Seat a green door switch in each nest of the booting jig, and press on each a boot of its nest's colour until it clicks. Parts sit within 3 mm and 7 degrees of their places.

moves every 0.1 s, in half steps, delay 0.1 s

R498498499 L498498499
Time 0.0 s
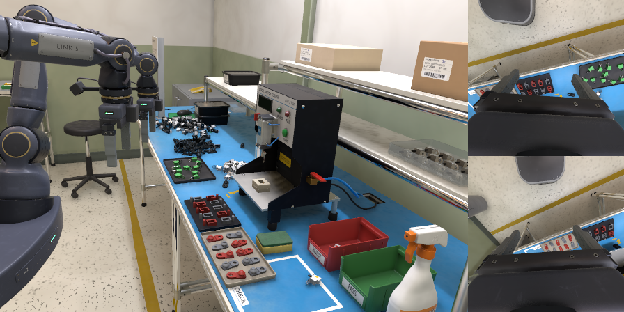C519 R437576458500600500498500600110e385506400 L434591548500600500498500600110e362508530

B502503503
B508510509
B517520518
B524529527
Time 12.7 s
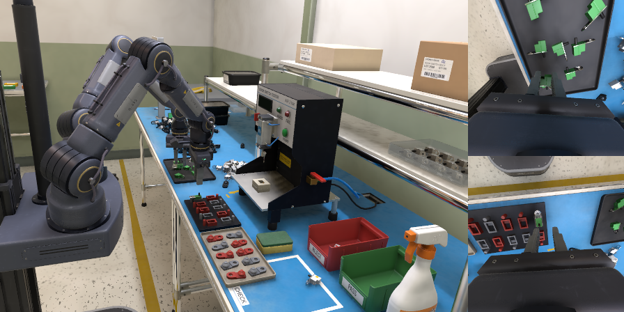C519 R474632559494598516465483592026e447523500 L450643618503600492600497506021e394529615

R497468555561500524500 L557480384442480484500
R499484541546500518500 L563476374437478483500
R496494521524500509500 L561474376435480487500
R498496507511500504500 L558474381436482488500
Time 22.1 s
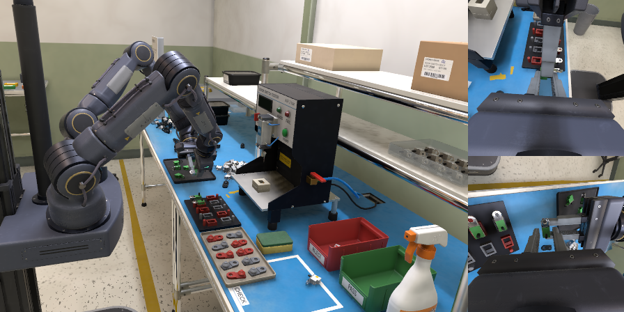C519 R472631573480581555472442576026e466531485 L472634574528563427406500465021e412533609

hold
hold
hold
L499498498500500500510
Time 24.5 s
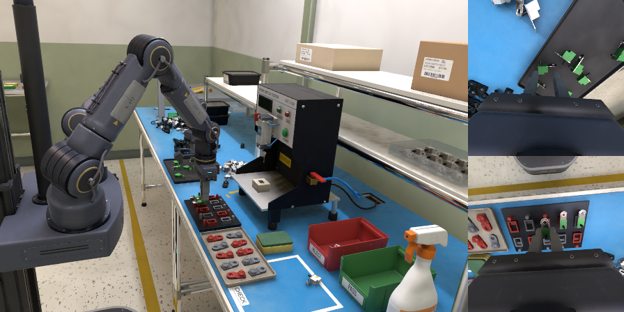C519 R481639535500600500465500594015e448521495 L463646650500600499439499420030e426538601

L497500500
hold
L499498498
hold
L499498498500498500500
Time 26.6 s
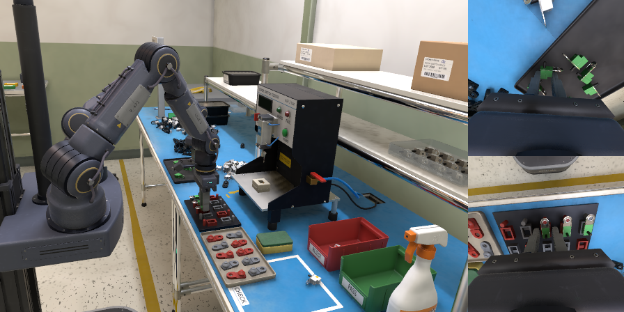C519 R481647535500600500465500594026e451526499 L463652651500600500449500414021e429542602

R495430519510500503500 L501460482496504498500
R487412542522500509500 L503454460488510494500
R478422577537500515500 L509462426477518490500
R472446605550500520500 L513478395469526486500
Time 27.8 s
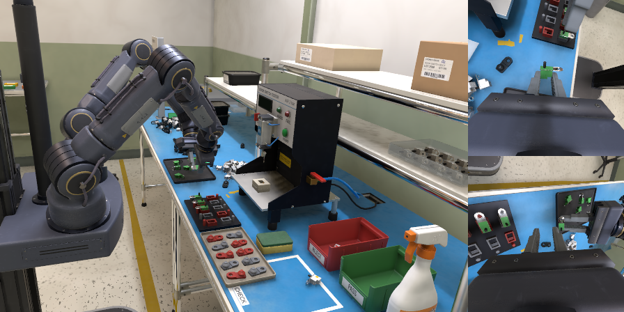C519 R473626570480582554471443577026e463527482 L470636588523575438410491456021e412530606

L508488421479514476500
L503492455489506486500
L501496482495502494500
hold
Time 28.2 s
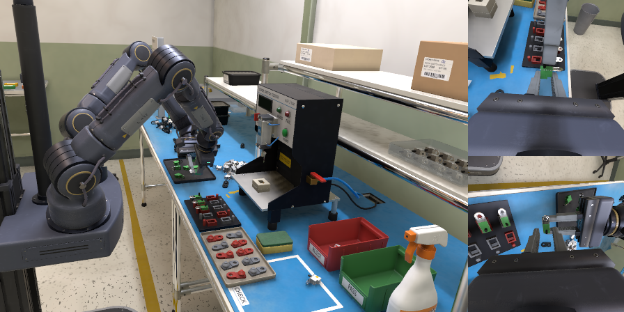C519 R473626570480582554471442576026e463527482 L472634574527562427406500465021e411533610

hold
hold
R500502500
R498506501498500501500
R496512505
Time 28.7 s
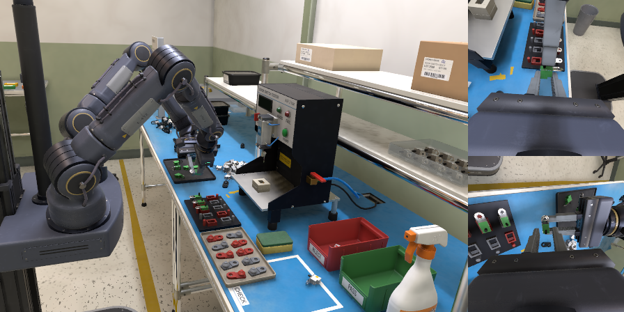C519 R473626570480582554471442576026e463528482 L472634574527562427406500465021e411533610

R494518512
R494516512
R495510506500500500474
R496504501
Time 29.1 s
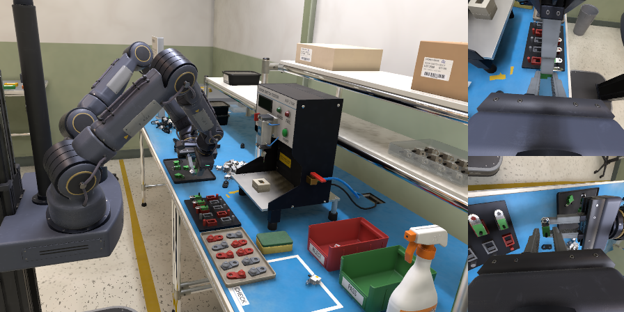C519 R472630573479582553471443577026e464530486 L472634574527562427406500465021e411533610

hold
hold
hold
hold
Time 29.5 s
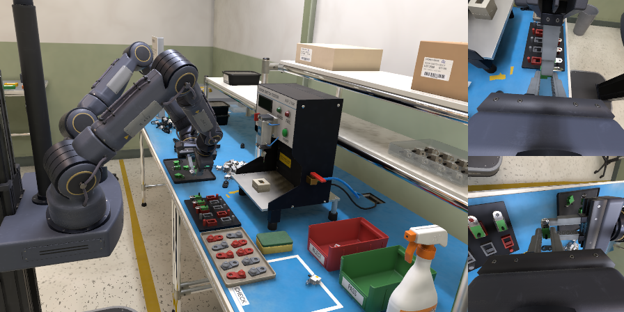C519 R472631573479582553471443577015e464530486 L472634574527562427406500465021e411533610

L499498498500500500510
L499498498500500500509
hold
hold
hold
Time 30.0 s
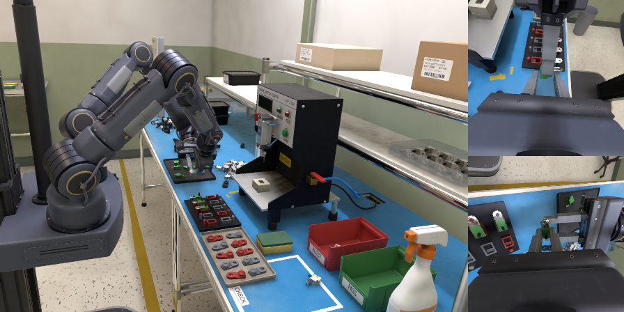C519 R472631573479582553471443577015e464530486 L472634574527562427406500465031e411533610

L495492506
R500498493 L489486518504498502500
R507500472492500496500 L479488539514494512500
R514502446482500493500 L470496556528490524500
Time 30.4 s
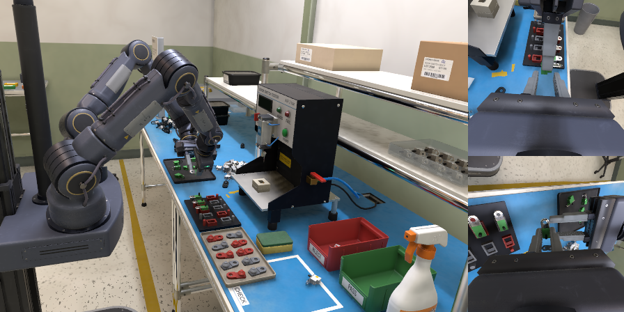C519 R473631570480584551471445578015e463529486 L469632579526567430407498463030e409530608

R523506415472500489500 L459518571546480538500
R531512389462500483500 L451542580561470547483
R536518375458500481500 L450552583570464545500
R536524369455500481500 L453550581570464539500
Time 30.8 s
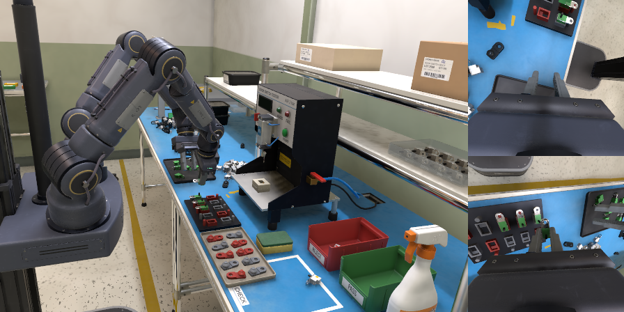C519 R479634548490595528466470589015e455522485 L460640596512594469419491442024e411521594

R534526379458500484500 L463538563555472529500
R526522399465500487500 L476522541538482517500
R518516431474500489500 L486512521522492509500
R509508463485500494500
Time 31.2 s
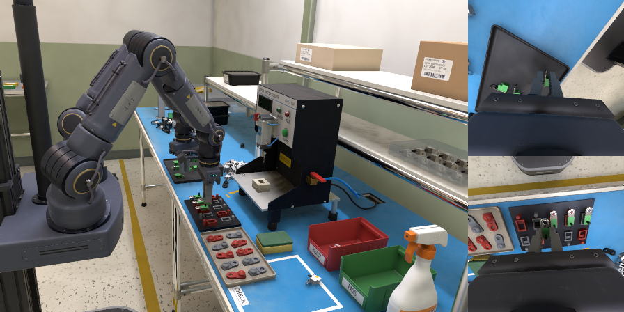C519 R485638526499600503465497594015e450519489 L455646607500600500430500429013e420521581

R503502485
R499500496
hold
hold
R499506498 L498502497500506500500
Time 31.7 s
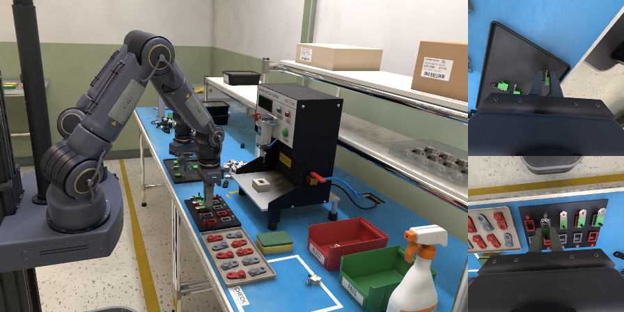C519 R485639525500600500465500594015e449520490 L454646607500600500429500429013e421521580

R499516498 L496506495500512500500
R497526500 L498512497500510500500
R497530500 L498518497
R499528498 L499520498500502500500
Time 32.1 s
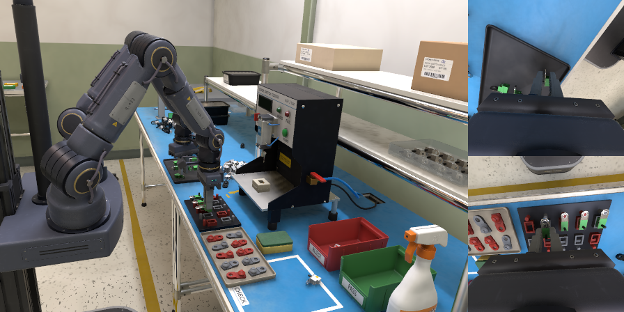C519 R485642525500600500465500594015e451521491 L454648606500600500425500434013e421522581

R499522498 L499520498
R499514498 L499514498
R499508498502500499511 L499508498502500499487
R499504498
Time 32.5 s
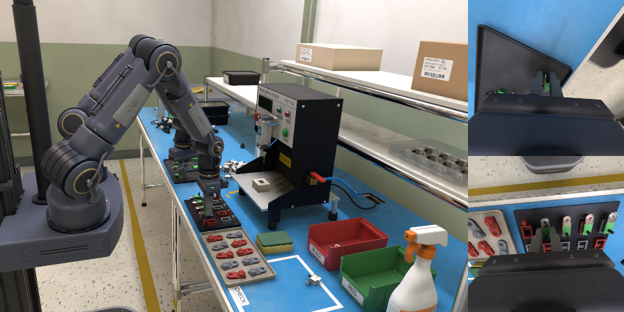C519 R485648525500600500465500594015e453524494 L454652606499600500425500434013e424525583

R499500498500500500500 L499500498500500500500
L499498498
hold
hold
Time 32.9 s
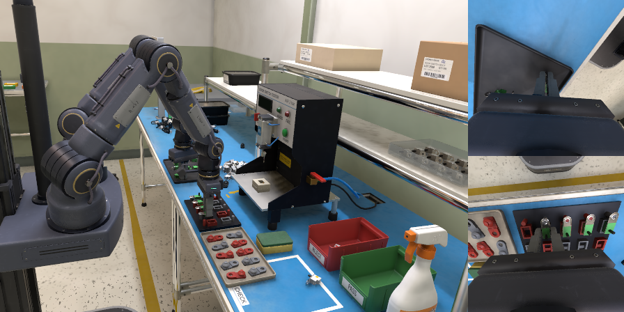C519 R485648525500600500465500594026e453524494 L454653606500600500425500434001e424525583

R499496498 L499496498
R499482498 L499486498
R497460502 L500472497499502498500
R492430519507500502500 L501458492495510496500
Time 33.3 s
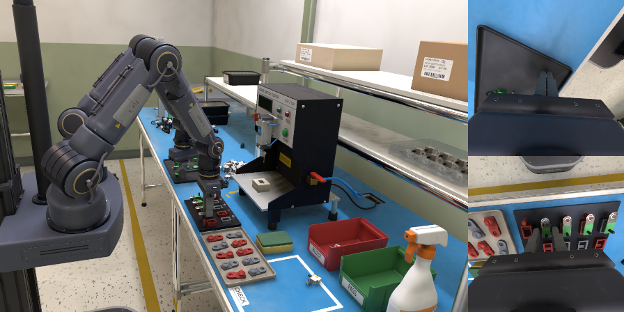C519 R485647525500600500465500594026e453523493 L454651606500600500425500434001e424524582

R486412541515500506500 L504454482489524496500
R477422575528500511500 L510462467482546489500
R469448604539500515500 L516476455473566481500
R466474621543500517500 L519482445468578471500
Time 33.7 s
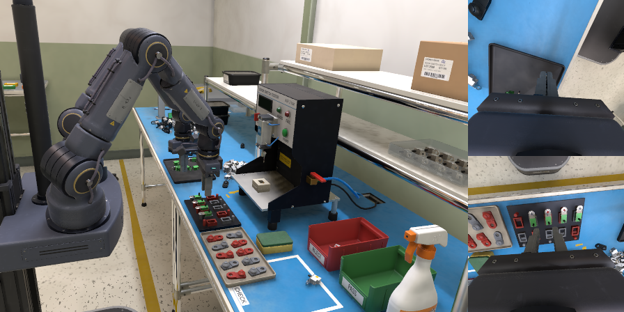C519 R482630535496599513465487593026e449517485 L455643602504600491413499451001e415519586

R464488628547500519500 L521480441468584464500
R466494617545500519500 L521478439470584455500
R473494593537500515500 L521478439471582449500
R482496562524500509500 L520476437474580442500
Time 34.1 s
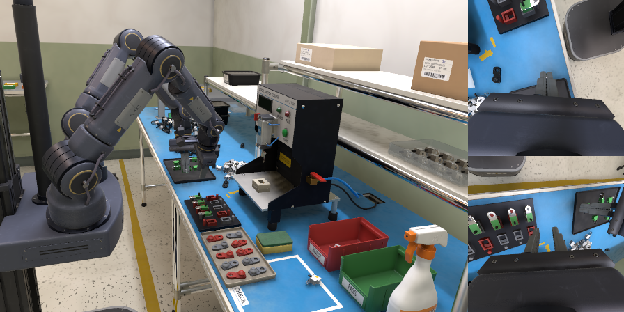C519 R476627561484589543469454583026e457523483 L460639590514592463402518508001e405522601

R490498530514502505500 L521476439476576435500
R494500509 L521476439479568430500
R497500500503500500500 L519476443482560431500
R499500498 L515478453485548441500
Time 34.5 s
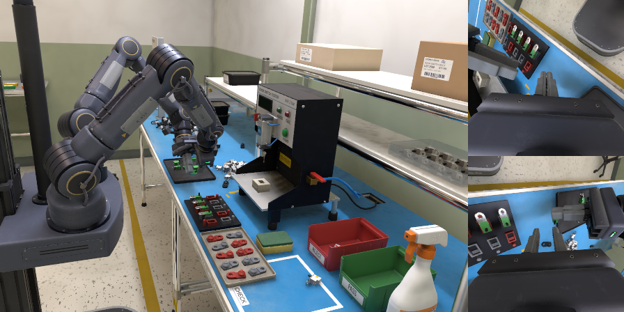C519 R473626570480582554472443577026e462527483 L464634577524573437439562549001e399531615

L510484467490532454500
L504490479494518472500
L500496490497506490500
hold
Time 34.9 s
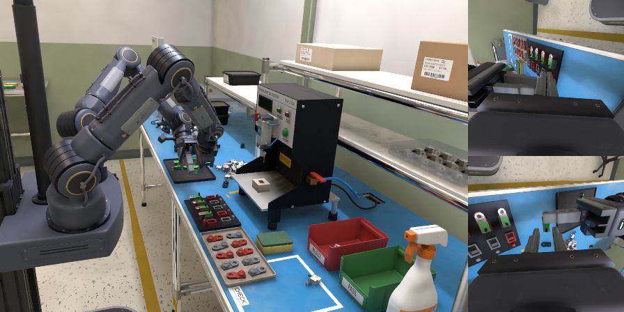C519 R473626570480582554471442577026e462527483 L467631569528558424479581554001e396540624

L500498497500500500500
hold
hold
R497502500498502501500
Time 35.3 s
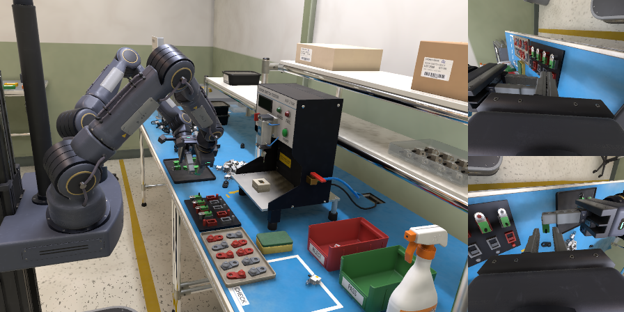C519 R473626570480582554471442577026e463527483 L467630569529558423480582554001e396541624

R497506502
R493514508500502503500
R493518510
R494516509
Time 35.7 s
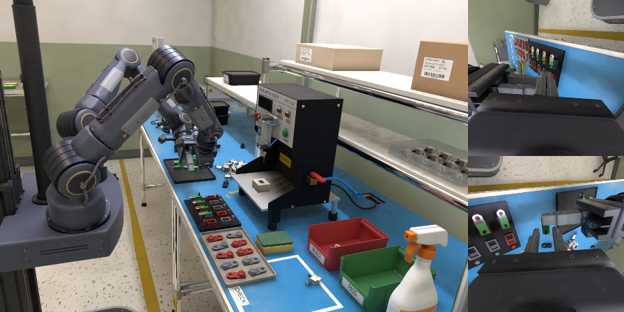C519 R473628571480582554473443577026e463528484 L467630569529558423480582554001e396541624

R496510505502500499474
R497504502
R499500498
hold
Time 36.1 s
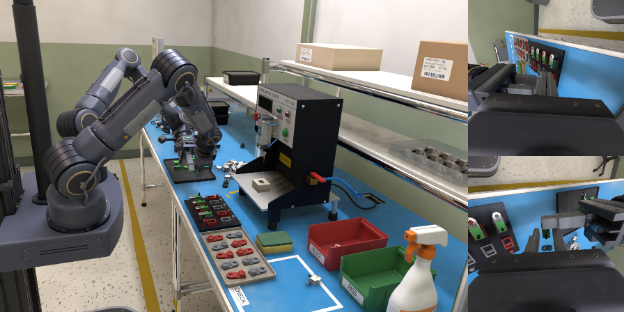C519 R472631573480582554473442577017e464530486 L467630569529558423480582554001e396541624

hold
hold
L499500498500500500512
hold
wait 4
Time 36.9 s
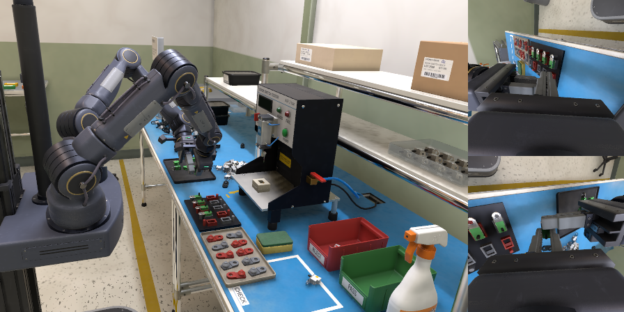C519 R472631573480582554473442577015e464530486 L467630569528557423480582554001e396541624

hold
R499498498 L498498497
L499496498
L495492506502500499500
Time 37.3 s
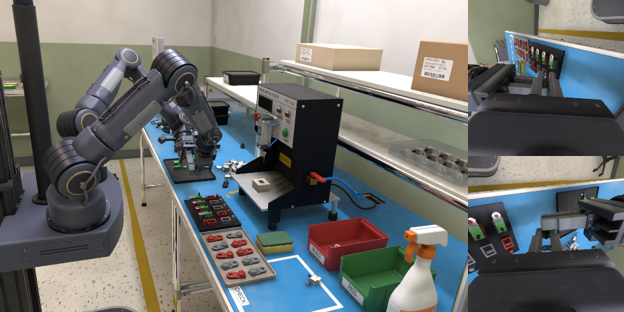C519 R472631573480582554473442577015e464530486 L467631569528557423480582554013e396541624

R501500492497500500500 L490486520503502498500
R507500472492500496500 L480486546514510492500
R514500449487500492500 L472490572526520485500
R523504417478498491500 L465504592543532477500
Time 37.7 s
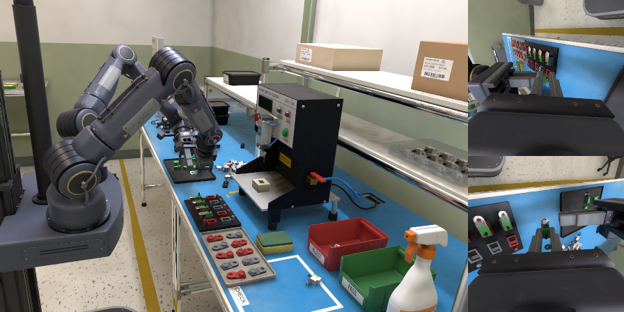C519 R473631569481584551472446579015e463529486 L464628577527562426487578561013e393538623

R532508390469498489500 L461518607557546472517e474478489
R538512375465500487500 L458524617562556476500
R539518370462500483500 L456526624564564479500
R538522368462498483500 L456530624562568483500
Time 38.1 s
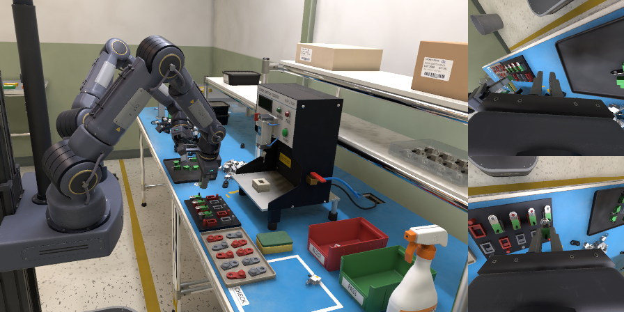C519 R481634541491596526467472590015e455520483 L454633606517586452534540585023e386532620

R539522373463498485500 L456534624559570488500
R533520392469500489500 L456540624555574496500
R524516416476500491500 L457542618552572503500
R514510446484500495500 L465538599544560504500
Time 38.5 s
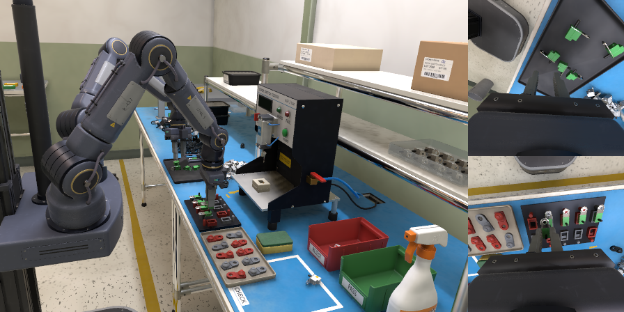C519 R487638520498600506465494594015e452519483 L447640630506598481573509568030e386532620

R507502472492500496500 L475528572530546507500
L485516539519526505500
L494506515510510503500
L498500501
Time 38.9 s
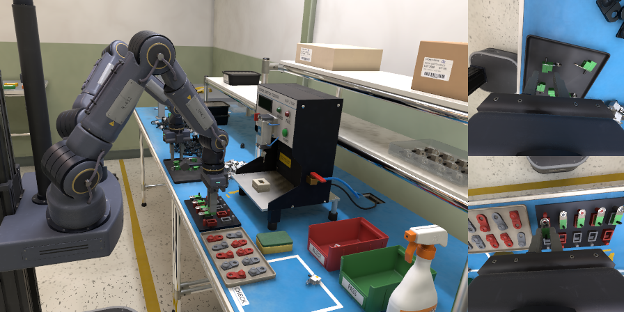C519 R489639515500600500465500594015e451518484 L442646644500600500589500545030e389534621

R499500498
hold
hold
R499506498 L499500498
R498516497 L500504500
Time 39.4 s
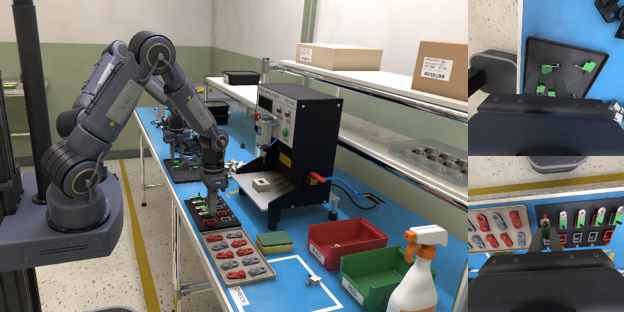C519 R489640515500600500465500594015e451519485 L442646644500600500589500545030e389534621

R498526497 L500512500
R499530498 L500518497
R500526497 L500520497
R500522497 L499520498
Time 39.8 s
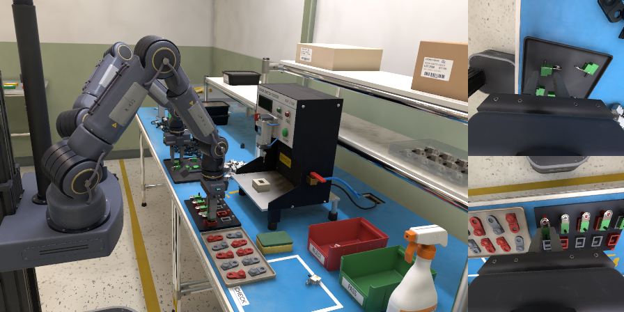C519 R489645515500600500465500594015e454521487 L442649644500600500589500545030e390536622

R499516498 L499514498
R499510498500500500511 L499508498500500500470
hold
hold
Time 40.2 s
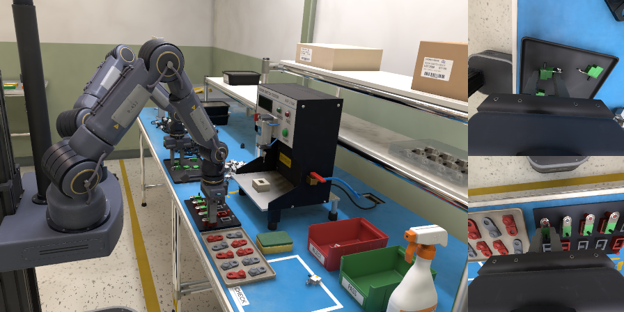C519 R489648515500600500465500594015e456523488 L442653644500600500589500545030e391538623

hold
hold
hold
hold
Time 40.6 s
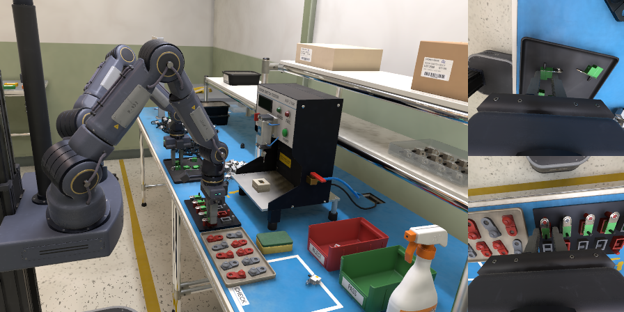C519 R489648515500600500465500594026e456523488 L442653644500600500589500545022e391538623

hold
R499496498 L498496497
R498482497 L498484497
R499460498500496500500 L499470496499498498500
R496430505503484500500e468468471 L503460488496488498500
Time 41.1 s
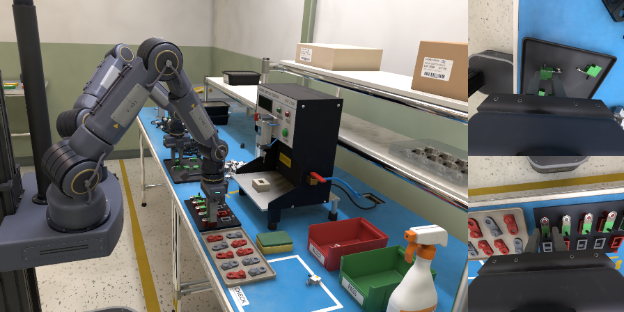C519 R489646515500600500465500594026e455522488 L442650644500600500589500545021e391537623

R493412518506470501500 L510456477493474498500
R489422531511446502500 L517466457486452498500
R484450545516424501500 L524482439479430499500
R484476552519410498500 L531490429473416501500
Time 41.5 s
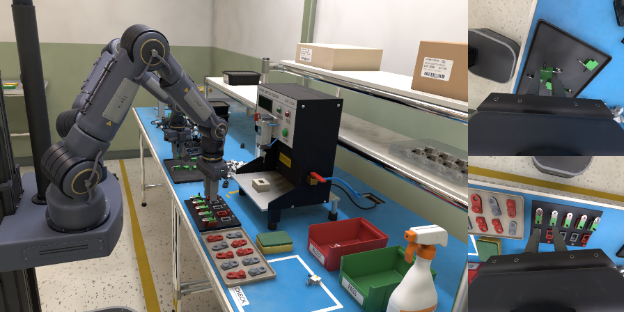C519 R487628522498600508431493572026e449515477 L446643635503599490568505574021e390532619

R482492556520404497500 L533490425468408504500
R482498559522404493500 L533488422466408508500
R479498559526404491500 L532488420464408512500e510502497
R480498556526404485500 L531488421463410518500e513504498
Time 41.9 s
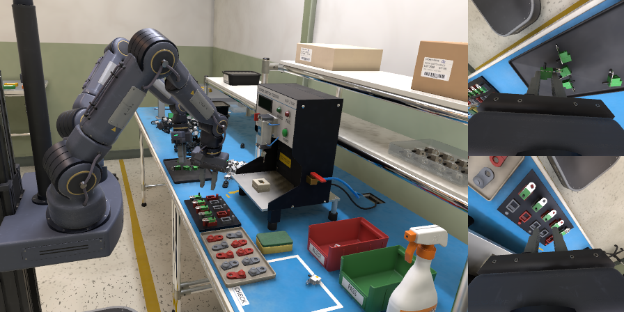C519 R483627534493598519401490514026e454518473 L452641621510596473512526596021e392531618

R482498556527406482500 L532488423461412522500e519504498
R482496559528406481500 L533488422459414529500
R481498557530408477500 L532488420457416533500
R482496556532410473500 L533486422457418536500
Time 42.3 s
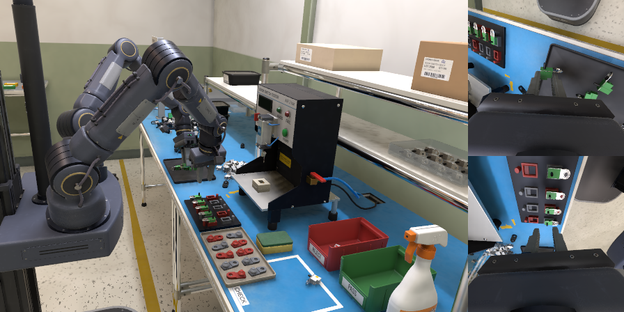C519 R480627547488594532417508445026e463524470 L459639603516587454445547570021e396532617

R480496556533410470500 L532486423455420540500
R480496556533412467500 L530486424451426542500
R481496557536414465500 L530486424451428545500
R483496553533422465500 L530488430455436547500
